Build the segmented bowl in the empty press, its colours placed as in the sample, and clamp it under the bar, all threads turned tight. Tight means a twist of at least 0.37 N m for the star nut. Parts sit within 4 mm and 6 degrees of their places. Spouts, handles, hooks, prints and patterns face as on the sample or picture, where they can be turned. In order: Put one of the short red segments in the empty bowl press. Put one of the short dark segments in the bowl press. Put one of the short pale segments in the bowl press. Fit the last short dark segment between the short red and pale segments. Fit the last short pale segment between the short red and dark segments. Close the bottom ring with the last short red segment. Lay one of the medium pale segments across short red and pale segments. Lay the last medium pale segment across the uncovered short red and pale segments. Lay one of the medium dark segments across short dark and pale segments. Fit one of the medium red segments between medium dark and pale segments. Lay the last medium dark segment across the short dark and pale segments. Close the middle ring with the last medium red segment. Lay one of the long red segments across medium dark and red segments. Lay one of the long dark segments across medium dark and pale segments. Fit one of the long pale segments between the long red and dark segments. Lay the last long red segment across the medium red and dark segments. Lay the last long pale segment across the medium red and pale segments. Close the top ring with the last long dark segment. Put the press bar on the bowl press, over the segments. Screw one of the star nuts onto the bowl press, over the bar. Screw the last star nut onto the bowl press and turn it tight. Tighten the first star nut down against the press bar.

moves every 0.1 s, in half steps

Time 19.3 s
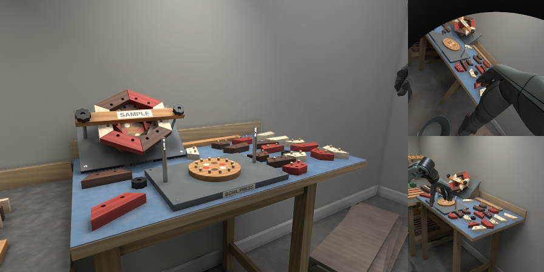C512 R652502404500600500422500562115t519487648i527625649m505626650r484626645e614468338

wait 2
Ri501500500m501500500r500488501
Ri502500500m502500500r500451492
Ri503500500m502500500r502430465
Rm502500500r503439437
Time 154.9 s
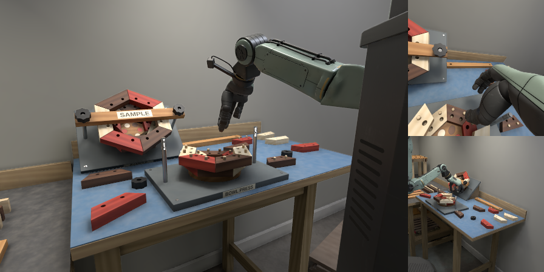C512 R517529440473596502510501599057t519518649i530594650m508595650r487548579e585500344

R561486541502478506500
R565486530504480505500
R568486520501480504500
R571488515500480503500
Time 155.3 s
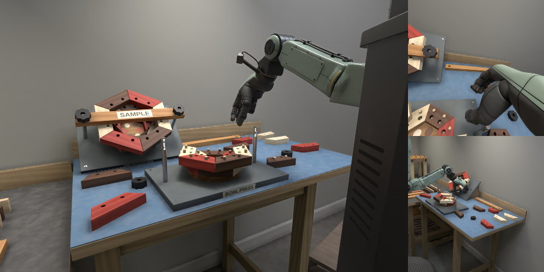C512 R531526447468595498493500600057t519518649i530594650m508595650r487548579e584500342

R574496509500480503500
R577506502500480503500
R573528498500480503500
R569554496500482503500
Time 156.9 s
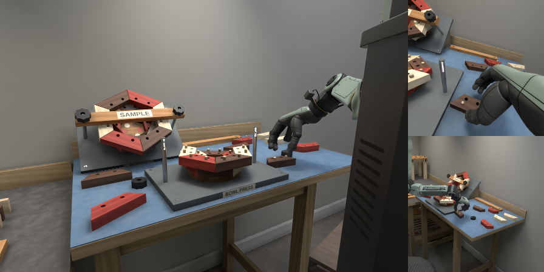C512 R567553445465593486463500593057t519518649i530594650m508595650r487548579e581500344

R500540500
R500540500
R500530500
R500518500
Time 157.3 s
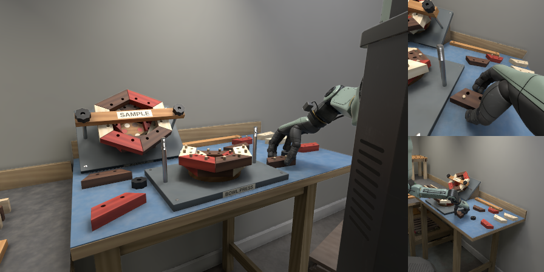C512 R567561445465593486462500593057t519518649i530594650m508595650r487548579e581500344

hold
hold
R500500500
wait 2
Rt500502500i500497500m500498500
Rt500505500i500494500m500495500
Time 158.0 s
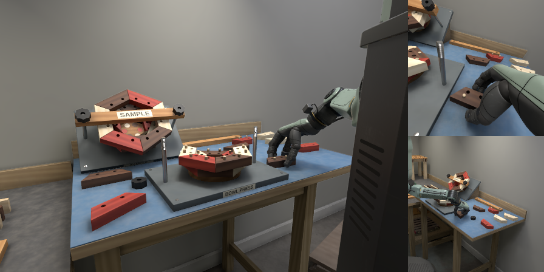C512 R567562445465593486463500593055t519519649i530593650m508594650r487548579e581500344

Rm500495500
Rt500505500i500494500m500495500
Rt500504500i500493500m500495500
Rt500504500i500493500m500495500
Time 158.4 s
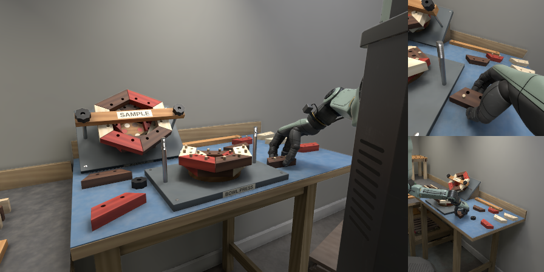C512 R567562445465593486463500593043t519524649i530585651m508587650r487548579e581500344

Rt500504500i500498499m500495500
Rt500499500m500494500
Rt501508499i500493499m500496499
Rt502524494i499485497m499490496r500501497
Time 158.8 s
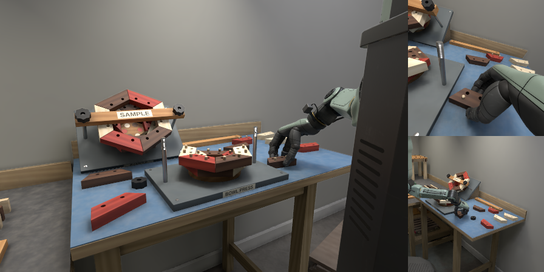C512 R567562445465593486463500593041t519523649i531583650m508584650r487548579e581500344

Rt504540488i498479495m499484493r500500496
Rt504543485i497478493m499482492
R500496500t505543485i497477493m499481492r500500497
R498478501500494500500r500500497
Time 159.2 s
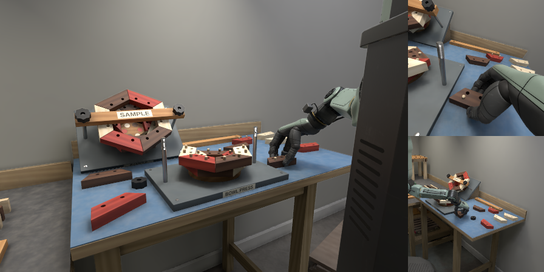C512 R567562445465593486462500592038t519526648i531583650m508583650r487549575e581500344

R497462505500486500500r500500497
R494466512500476500500r500501497
R493482516500466500500r500501497
R489494522500456500500
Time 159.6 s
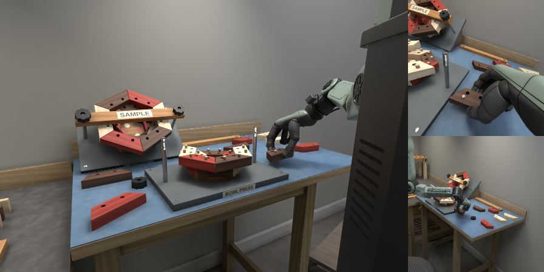C512 R566556447470593479443500582038t519526649i531583650m508583650r487550571e583500352

R486502524498448501500m499481493r500501497
R485504525498444501500
R485504525500444500500
R485504523500446500500r500501498
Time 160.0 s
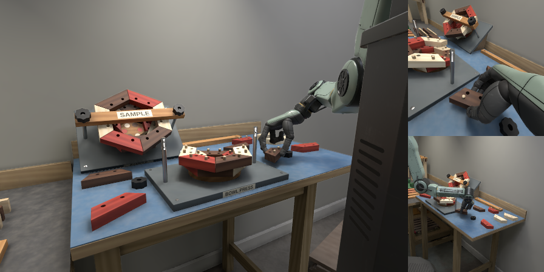C512 R563557452481593468414500551038t519526649i531583650m508583650r487550568e587497373

R485504523500446500500
R485506523500446500500
R485506523500448500500
R484506521500450500500
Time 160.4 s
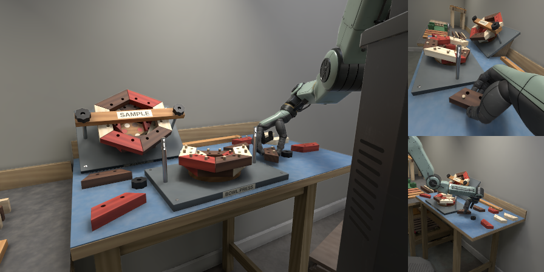C512 R560559457495593463401500512038t519526649i531583650m508583650r487551567e586490394

R485506517500456500500
R489510514502462499500
R492512512502470499500
R493514511500478500500
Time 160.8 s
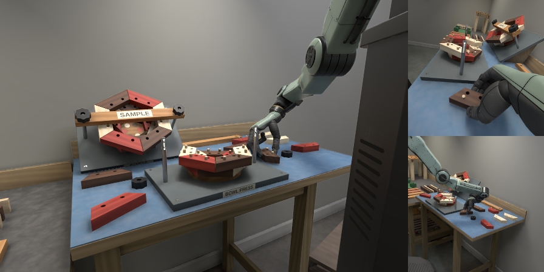C512 R558561460506593463401500484038t519526649i531583650m508583650r487551567e583480409

R495514507500484500500
hold
hold
hold
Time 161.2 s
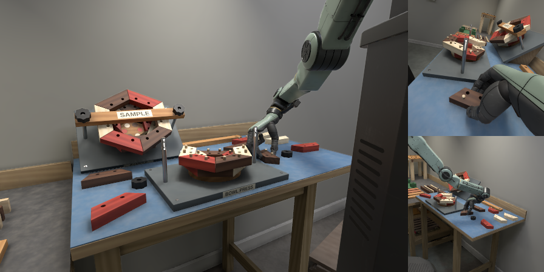C512 R558562460508593463402500479038t519526649i531583650m508583650r487551567e582476414

R500500500t502522495i499488497m500490497
R500498500t501500500i500499500m500499500
R500496500t500499500i500501500m500501500
hold
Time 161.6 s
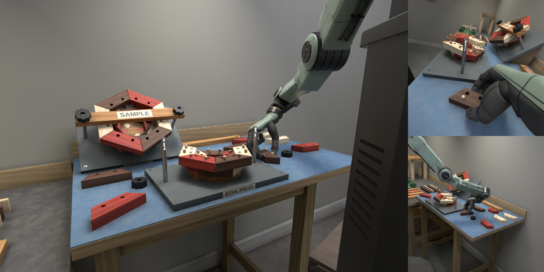C512 R558562461508593463402500479042t519523649i531584650m508585650r487551567e582477414

Rt500501500i500501500m500501500
R500498500t500500499i500501500m500501500
Rt500497500i500505500m500505500r500500501
R500496500t500494499i500510499m500509499r500498506
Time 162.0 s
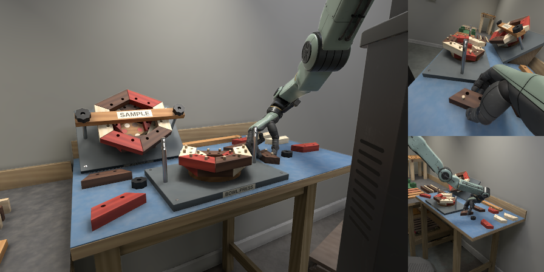C512 R558562461508593463402500479047t519522648i531587650m508588650r487551567e582477414

R500478500500506500500t500494500r500497509
R502460499503514500500t500497500i500505500r500498509
R503464497504528502500m500501500r500499506
R505474496504540502500t500501500r500500504
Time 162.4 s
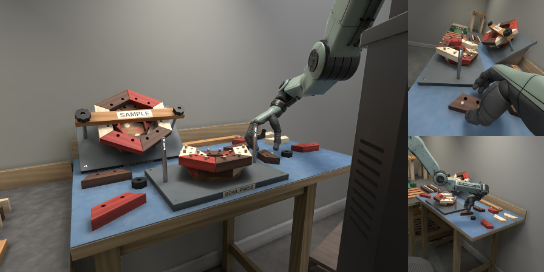C512 R558555460502594465400500495058t519517648i531595650m508594649r487548578e584483405

R505484496504550499500
R505492496506556498500
R503494495507558499500r500500501
R503494495507558499500
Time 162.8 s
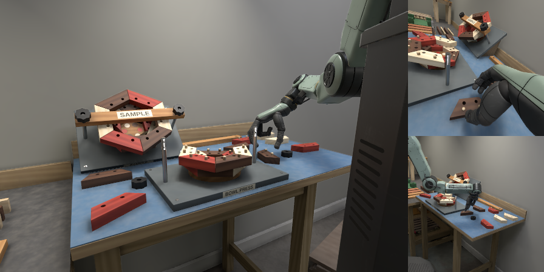C512 R558552460489595472407500537057t519518648i531594650m508594649r487548579e586493387

R502496496506556498500
R503498497505556496500
R502500496506558495500
R501500494506558495500
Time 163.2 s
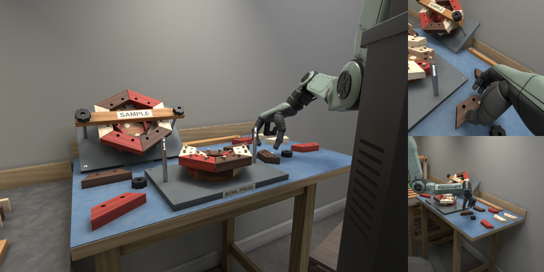C512 R558552460481597482432500573057t519518648i531594650m508594649r487548580e584499368

R501498494505556493500
R501498494505556493500
R499500496505556493500
R500502497502556493500
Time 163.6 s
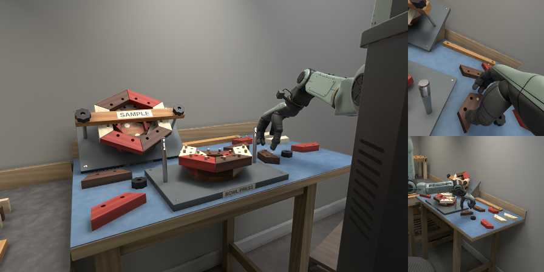C512 R558552459481598494470500595057t519518648i531594650m508594649r487548580e582500351

R500502497502552493500
R497500497502548493500
R497500497501546494500
R499502498499546493500
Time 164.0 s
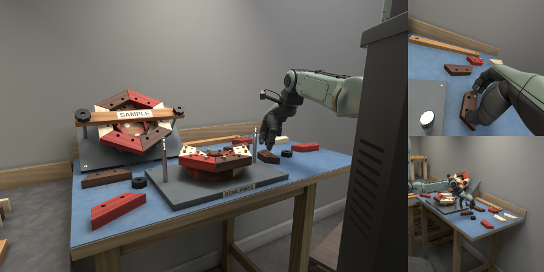C512 R558552459484599501507500600057t519518648i531594650m508594649r487548580e582500343

R499502498499546493500
R499500498499548493500
R499500498498550494500
R499500498498550494500
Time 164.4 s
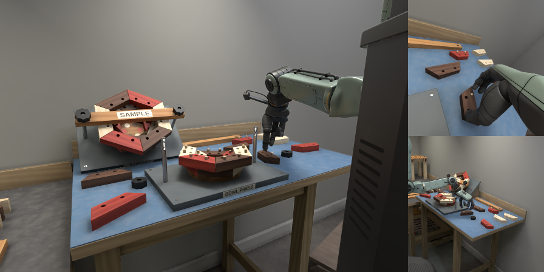C512 R558552459490599505544500590057t519518648i531594650m508594649r487548580e583500345

R499502498496554495500
R497502500495556494500
R497500500493558495500
R498500501493556495500
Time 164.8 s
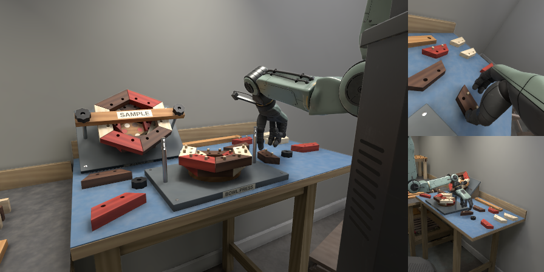C512 R558552458496600505578500563057t519518648i531594650m508594649r487548580e579500354

R500500500493554495500
R499500498492550496500
R499502498492544499500
R500502500494536499500
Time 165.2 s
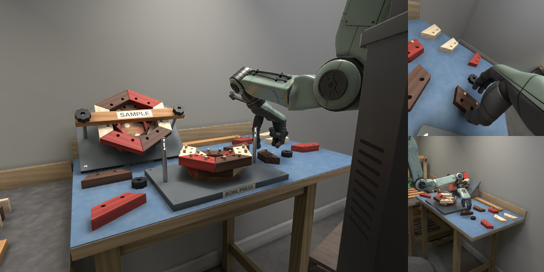C512 R558552458499600502595500531057t519518648i531594650m508594649r487548580e572498366

R501500502494526499500
R500500500496516498500
hold
hold
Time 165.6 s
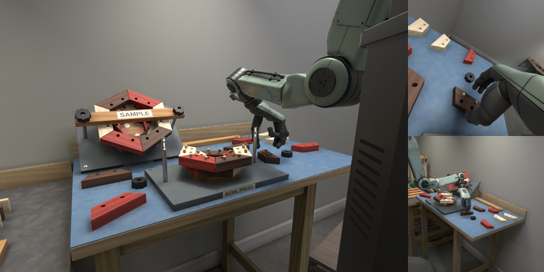C512 R558552458501600500598499521057t519518648i531594650m508594649r487548580e570497371

R500500500498500501500
hold
hold
R503514500
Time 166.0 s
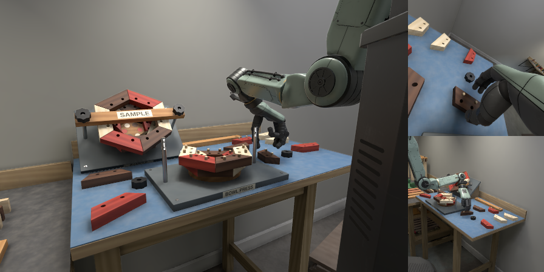C512 R558552458500600500598500521057t519518648i531594650m508594649r487548580e569497371

R503530497500498500500
R503540497
R500540500
R500530500
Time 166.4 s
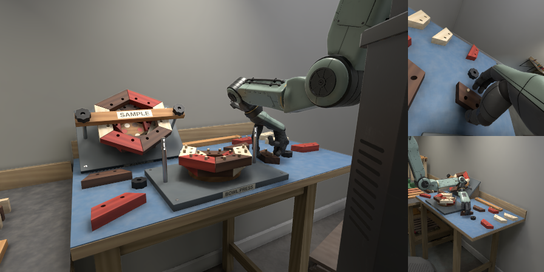C512 R559561458500600499598500522057t519518648i531594650m508594649r487548580e570497371

R500518500
R500508500
hold
hold
Rt500502501i500498500m500499501
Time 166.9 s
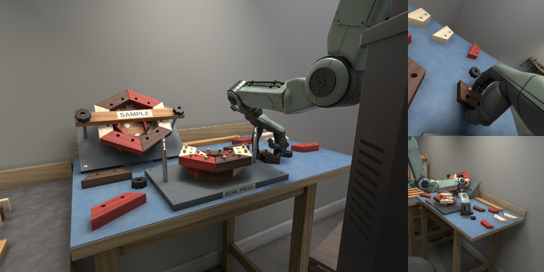C512 R559562458500600500598500522057t519518648i531594650m508594649r487548580e570497371

Rt500505501i500495500m500496501
Rt500505500i500494500m500495500
Rt500505500i500494500m500494500
Rt500505500i500494500m500494500
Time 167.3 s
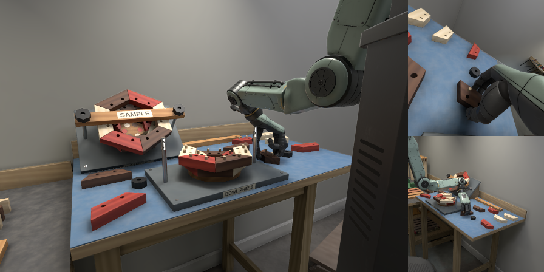C512 R559562458500600500598500522045t519523649i531588650m508588650r487548580e570497371

Rt500504500i500494500m500495500
Rt500504500i500494500m500494500
Rt501508499i499496499m500496499r500500499
Rt502524494i499489497m500490496r500500497
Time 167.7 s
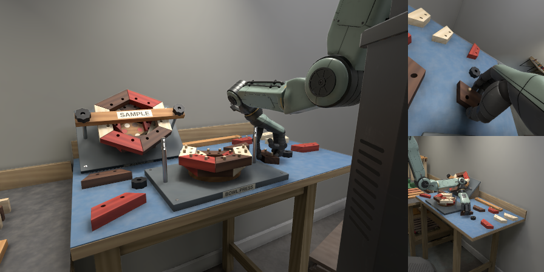C512 R559562458500600500598500522041t519524649i531584650m508585650r487548579e570497371

Rt504539487i498483494m499484493r500500496
R497496500500498500500t504542485i498480494m499482492
R488478494500488500500t504542485i497478493m499479492r500500496
R474458490500478500500
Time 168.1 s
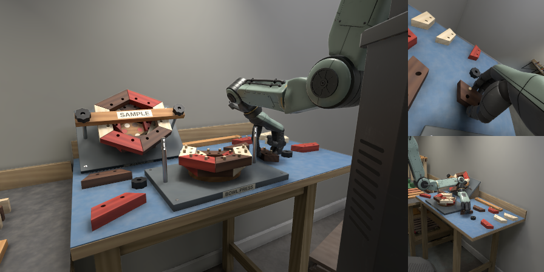C512 R557559457500600499596500528038t519527649i531584650m508585650r487548574e570497370

R460446486500464500500r500500497
R448444483501454502500i498478494r500501497
R441448478500448500500
R440454479500446500500t504541485r500501497
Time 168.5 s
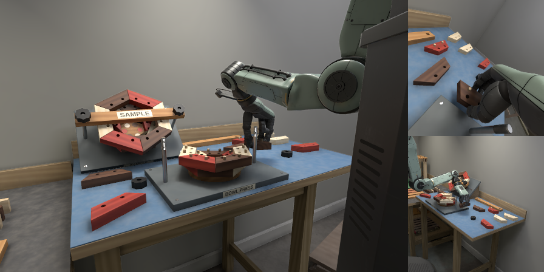C512 R545547453501600500580500560038t519527649i531584650m509585650r487549571e572499362

R440462479500448500500
R441472478500448500500r500501497
R440480479500446503500
R441484478500446503500
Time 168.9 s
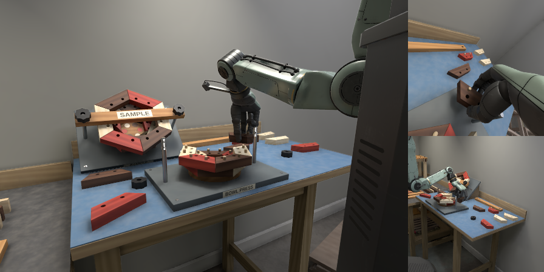C512 R532541448501600500549500587038t519527649i531584650m509585650r487550568e575500356

R440486479500448503500r500501499
R440488479498448501500
R440488479498446501500
R440488479500446503500
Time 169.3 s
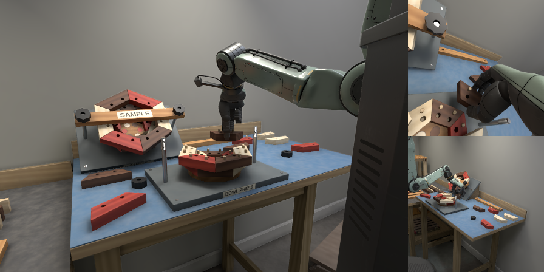C512 R518538443501600500509500600038t519527649i531584650m509585650r487551567e577500353

R440490479500448503500
R442490480500448503500
R446494482500452503500
R451500483498458501500
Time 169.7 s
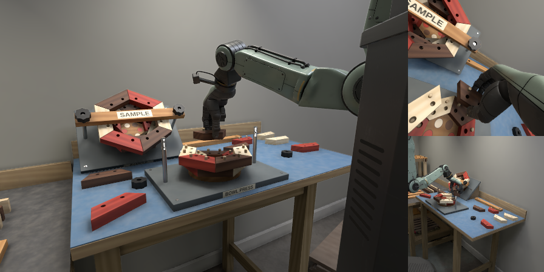C512 R506536439501600500471500596038t519527649i531584650m509585650r487551567e578500352

R459506487498464501500
R467510488500470503500
R475512492500478503500
R485512494498486501500
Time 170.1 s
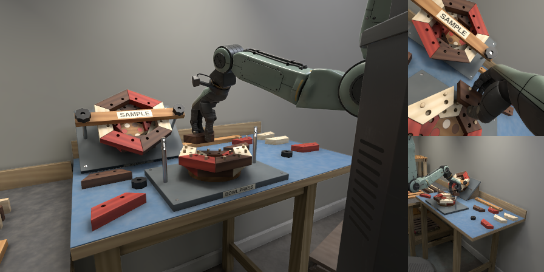C512 R499539437500600500452500588038t519527649i531584650m509585650r487551567e577500353

R493508498
R497502500501498502500
R500500500501500502500
hold
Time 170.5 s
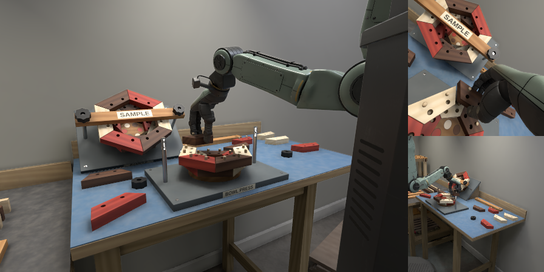C512 R498539436500600500451500587038t519527649i531584650m509585650r487551567e577500353

hold
R502504499
R505510496
R505514496
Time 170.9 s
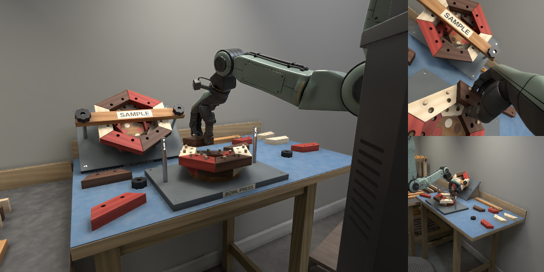C512 R499541436500600500451500587038t519527649i531584650m509585650r487551567e578500352

R503516497501502502500
R502514499
R502510499500500500500
R500508500
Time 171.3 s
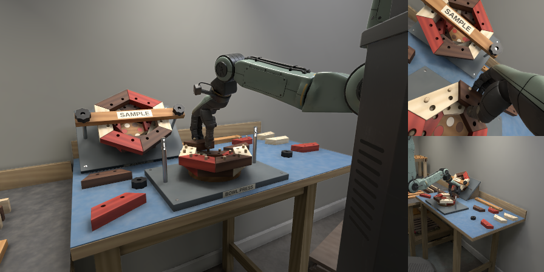C512 R499544436500600500451499587038t519527649i531584650m509585650r487551567e579500351

R500510500
R500512500
R500514497
R500516497
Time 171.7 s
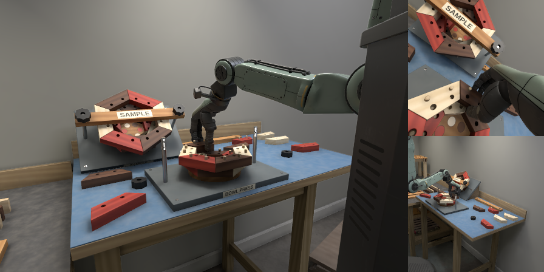C512 R499546435499600501451499587038t519527649i531584650m509585650r487551567e579500351

R502516496
R502512496
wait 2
R502506499t502521495i499488498m499489497
R502504499t499500500i500499500m500499500
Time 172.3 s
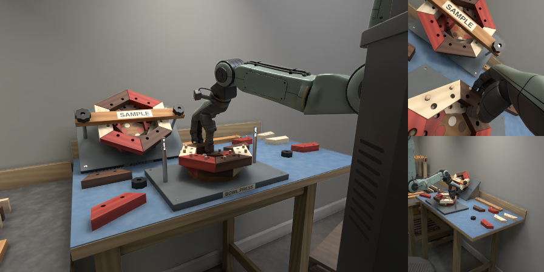C512 R499547435499600500451499587039t519527649i531585650m508585650r487551567e579500351

Rt500499500i500501500m500501500
R502502496
Rt500500499i500501500m500501500
R502498499t500499500
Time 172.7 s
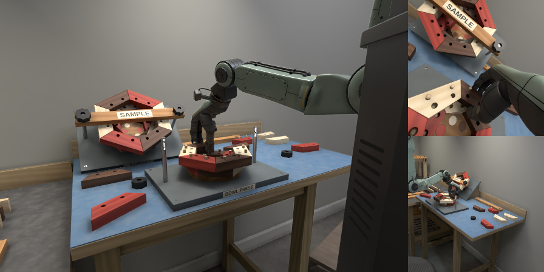C512 R499547435500600500451499587043t519525648i531587650m509588650r487551567e579500351

Rt500495500i500504500m500504500r500500501
R500494500t500492500i499508499m500508499r500498506
R504474505i499509499m500509499
R509458514i500504500m500504500r500499506
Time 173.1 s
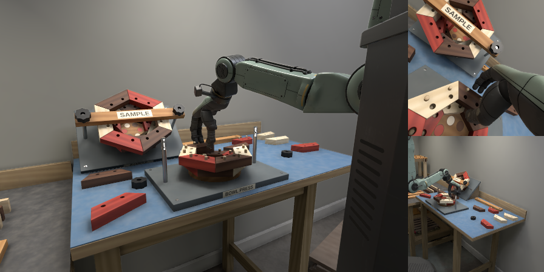C512 R500543436499600500451499587059t519518648i530596650m509596649r487549573e579500351

R516464533t500499500i500500501m500499500r500499507
R527480553500498500500i500498500
R539490571r500499504
R548496585500498500500r500500502
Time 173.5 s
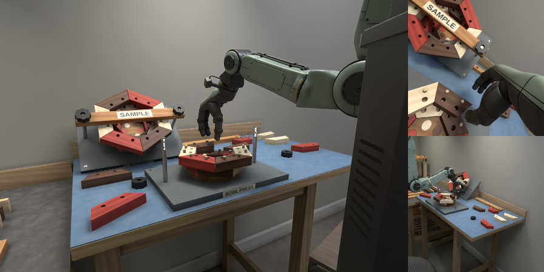C512 R507539449499600500450499587057t519518648i531594650m509594650r487548579e576500355

R550498591
R553500591500498500500
R553500591
R551500592502498499500
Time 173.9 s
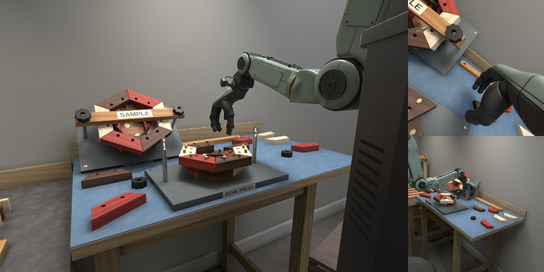C512 R519539469499600499449500586057t519518648i531594650m509594650r487549580e573498367

R550502591
R552504589502498499500
R552506589
R550508591502498499500
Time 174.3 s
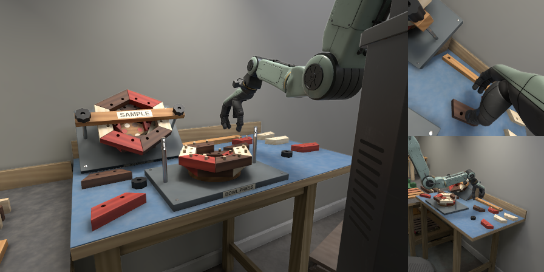C512 R530541490500600499447500585057t519518648i531594650m509594650r487549580e572494382

R550512591
R551516588
R548520585502498499500
R544524580
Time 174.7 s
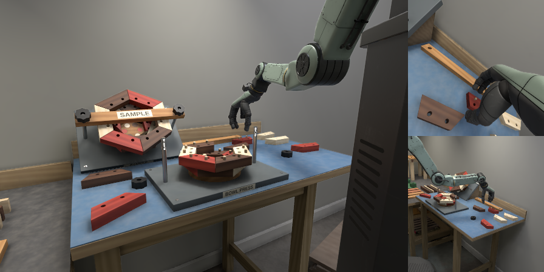C512 R541545509500600499446501584057t519518648i531594650m509594650r487549580e574486400

R539526567
R530528553503500500500
R520528538
R515524524
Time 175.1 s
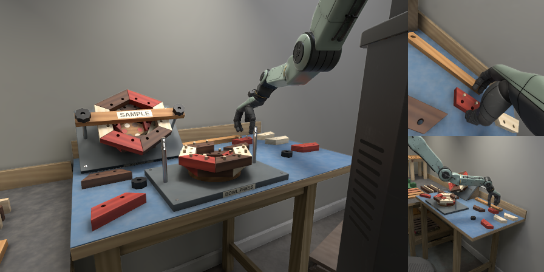C512 R548551520500600499445500584057t519518648i531594650m509594650r487549580e576477413

R506514511
hold
R497500500500500500500
hold
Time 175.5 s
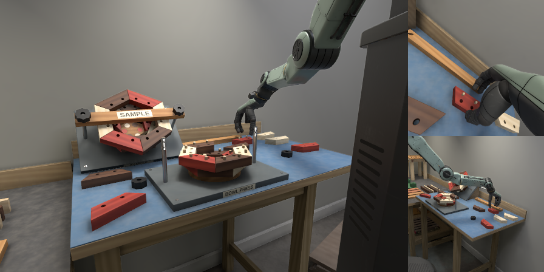C512 R548552521500600500445500584057t519518648i531594650m509594650r487549580e576475415

hold
R502516496500498500500
R505532493
R503540495
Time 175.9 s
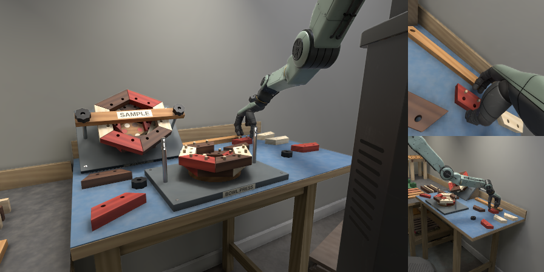C512 R548557520500600500445500583057t519518648i531594650m509594650r487549580e576475416

R502538499
R500530500
R500518500
hold
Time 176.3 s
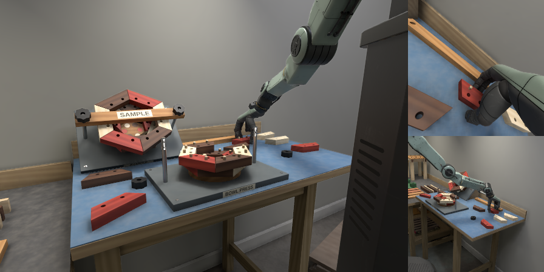C512 R548562520500600499445500583057t519518648i531594650m509594650r487549580e576472419

R500500500
R500500500
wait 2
Rt501502500i500499500m499499500
Rt501505500i500495500m499495500
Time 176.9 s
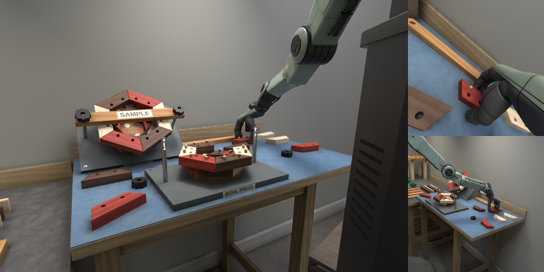C512 R548562520500600500445500583056t519519648i531594650m508594650r487549580e576472419

hold
Rt500504500i500496500m500495500
Rt500504500i500496500m500495500
Ri500496500m500495500
